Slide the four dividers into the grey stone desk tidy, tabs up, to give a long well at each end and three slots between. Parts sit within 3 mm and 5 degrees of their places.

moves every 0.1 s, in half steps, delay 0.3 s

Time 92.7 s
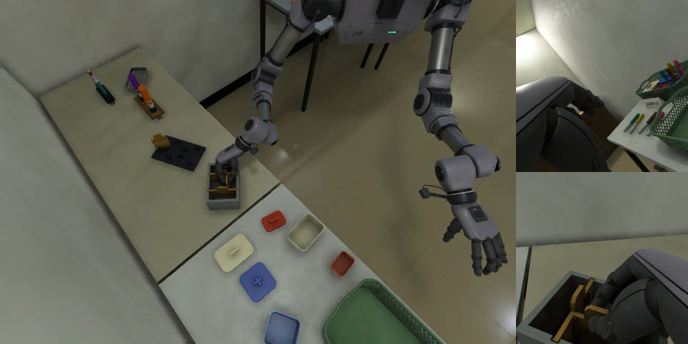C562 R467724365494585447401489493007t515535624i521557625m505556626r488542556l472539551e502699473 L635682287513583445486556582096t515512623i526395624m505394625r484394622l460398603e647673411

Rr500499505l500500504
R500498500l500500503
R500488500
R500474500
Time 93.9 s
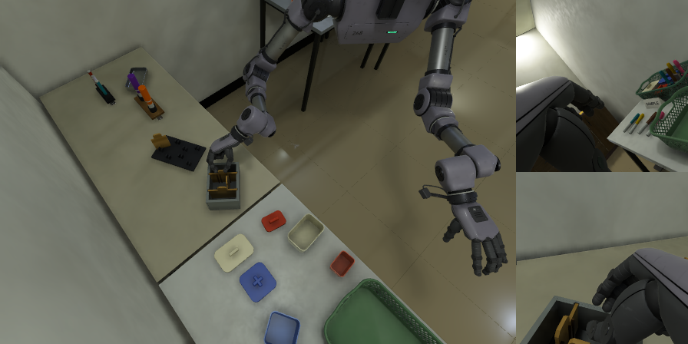C562 R461711369488585449401489505019t515530624i522564625m505564625r489540566l473537559e493693473 L635682287512583445486556582096t515512623i526395624m505394625r484394622l460398603e647673411

R433500554502538499500
R435500554502538499500
R434500556502538499500
R433498554502538499500
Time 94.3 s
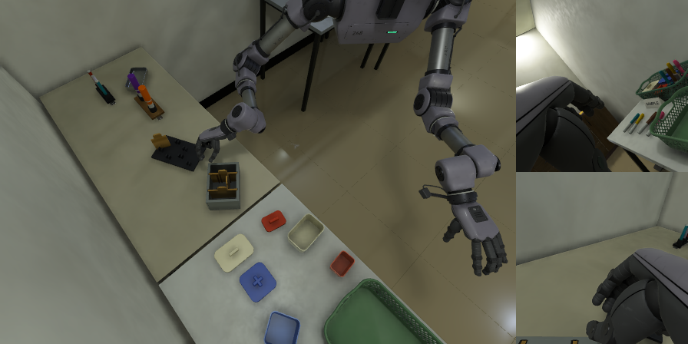C562 R446711381476586454405490531019t515530624i522564625m505564625r489540566l473537559e483684477 L635682287512583445486556582096t515512623i526395624m505394625r484394622l460398603e647673411

R431500555501538497500
R433500554501538497500
R433498554501538497500
R433498554501538497500
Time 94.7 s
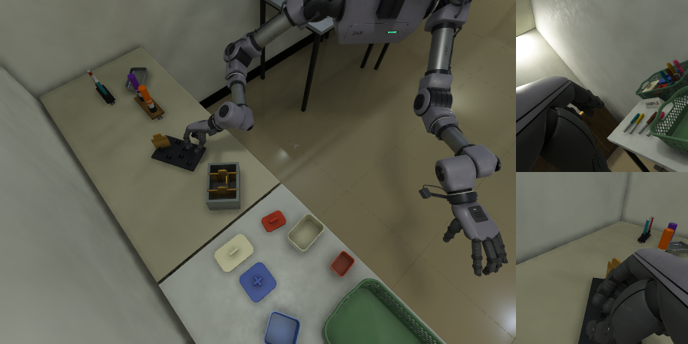C562 R432711393465586463417490555019t515530624i522564625m505564625r489540566l473537559e476675479 L635682287512583445486556582096t515512623i526395624m505394625r484394622l460398603e647673411

R433498554501536497500
R435500554501536497500
R435500554502538499500
R439500548502534499500
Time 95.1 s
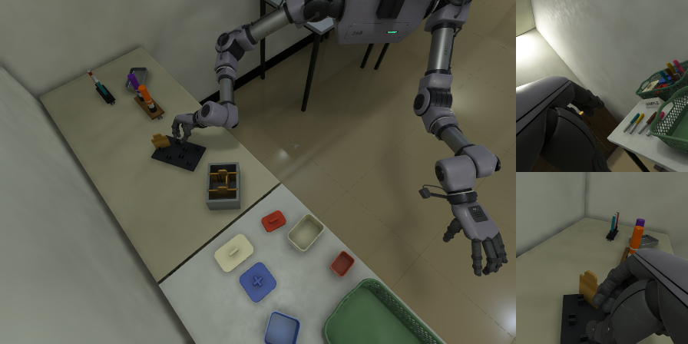C562 R417711405458587474435491575019t515530624i522564625m505564625r489540566l473537559e469665478 L635682287512583445486556582096t515512623i526395624m505394625r484394622l460398603e647673411

R451504538501528497500
R467506527500520500500
R484506515500510500500
R494506506
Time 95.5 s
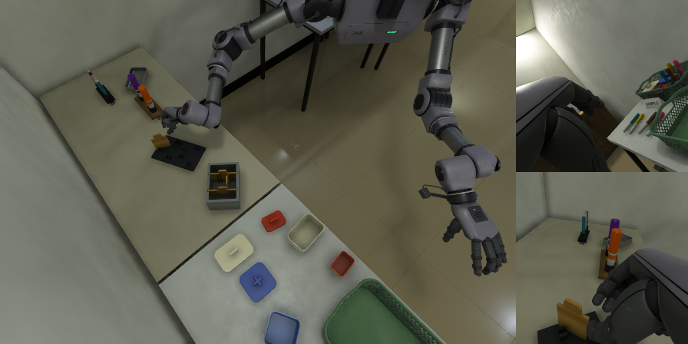C562 R404711416454588486456491589019t515530624i522564625m505564625r489540566l473537559e468663475 L635682287512583445486556582096t515512623i526395624m505394625r484394622l460398603e647673411

R497502503
hold
hold
hold
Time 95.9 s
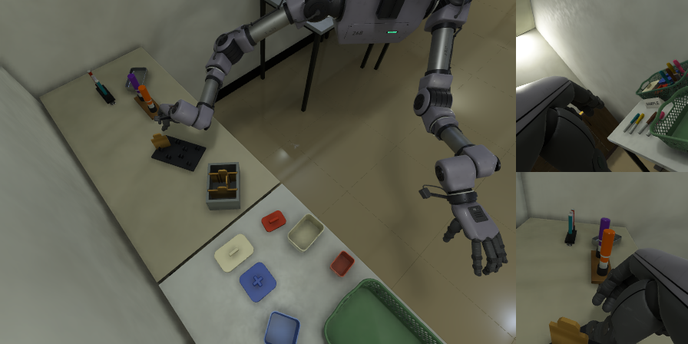C562 R399712420454588490464492593019t515530624i522564625m505564625r489540566l473537559e469664473 L635682287513583445486556582096t515512623i526395624m505394625r484394622l460398603e647673411

R484508495500502500500
R469518489
R461526483
R461530483
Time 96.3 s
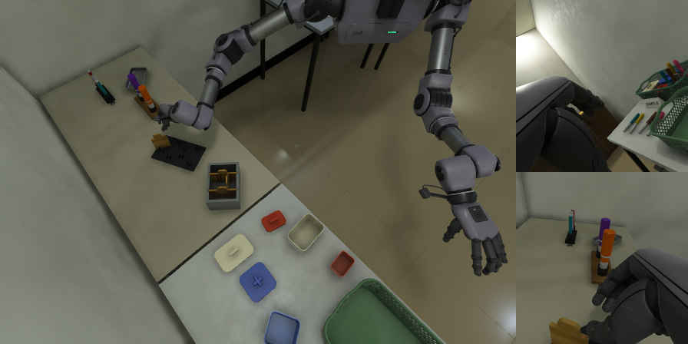C562 R399712420454588490464492593019t515530624i522564625m505564625r489540566l473537559e469664473 L635682287513583445486556582096t515512623i526395624m505394625r484394622l460398603e647673411

R473532487
R485532492t500501500i500498500m500499500
R493530498t500505500i499495500m500496500
R497524499i499495500
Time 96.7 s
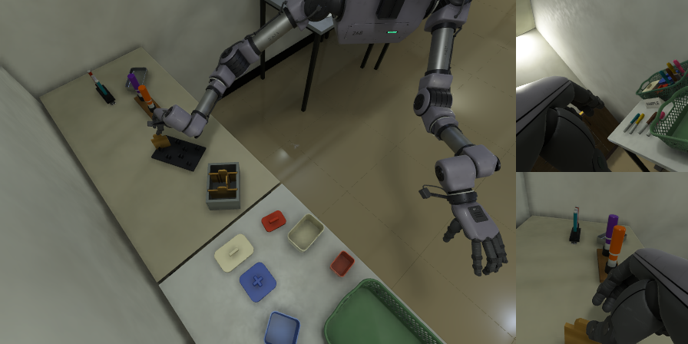C562 R391716418454588491465492593019t515530624i522564625m505564625r489540566l473537559e475671461 L635682287513583445486556582096t515512623i526395624m505394625r484394622l460398603e647673411

R500516500t500504500i499494500m500496500
Rt500504500i499494500m500496500
R500500500t500504500i499494499m500496500
Rt500504500i499494499m500496500
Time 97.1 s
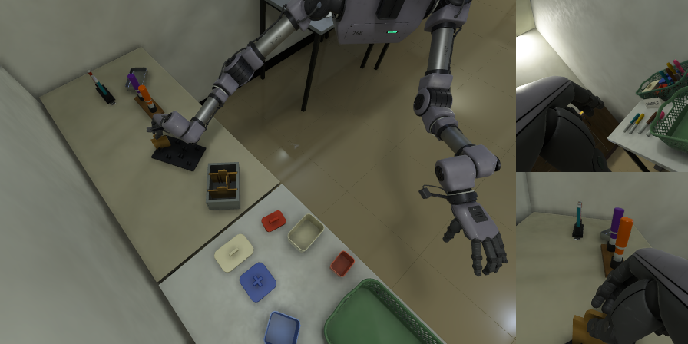C562 R390722417454588491465492593012t515534624i522559626m505561625r489540566l473537559e479674454 L635682287513583445486556582096t515512623i526395624m505394625r484394622l460398603e647673411

Rt500499500i500499500m500496501
Rm500495500
R500498500t501504499i500497499m500499499
R500480500t501512497i500494498m500499498r500500499l500500499
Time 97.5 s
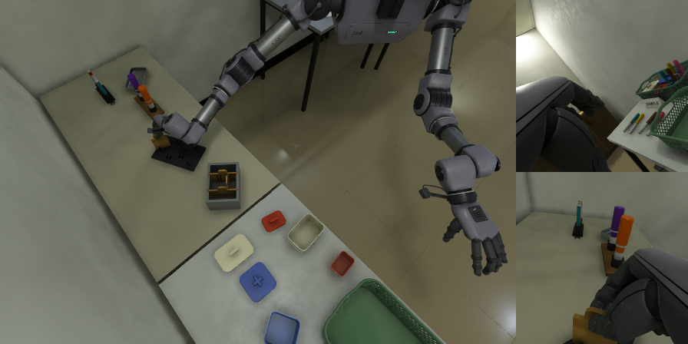C562 R389723417453588491465491593004t515536625i521554626m505556625r489540566l473537559e479674454 L635682287513583445486556582096t515512623i526395624m505394625r484394622l460398603e647673411

R502458499t502517495i499492497m500497498r500500497l500500497
R508434493501494502500t502516495i499491497m500494497
R523420480500486500500i499490496r500500497l500500497
R546430465500476500500r500500497
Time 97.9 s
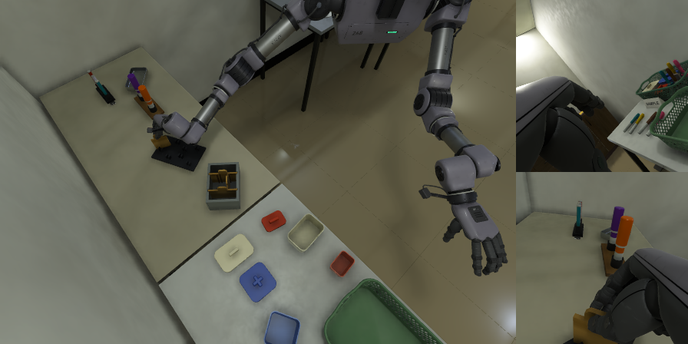C562 R390722416454588491465492593003t515536625i521554626m505554625r489540565l473537559e479674455 L635682287513583445486556582096t515512623i526395624m505394625r484394622l460398603e647673411

R563448453500466500500l500500498
R575466445499460498500r500500497l500500498
R578476442499460498500
R576482441499460498500r500501497l500501498
